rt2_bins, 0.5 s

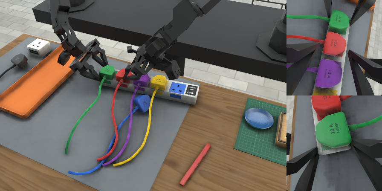R 406 -90 791, -8 60 -80, 99 13 0, 60. L 399 16 829, 5 -61 -79, -100 -10 2, 60. Camera 997 360 1384, -64 -32 -70, -43 90 -2

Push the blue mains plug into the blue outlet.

0 128 128 128 128 128 128 64 182 195 145 114 145 84 11
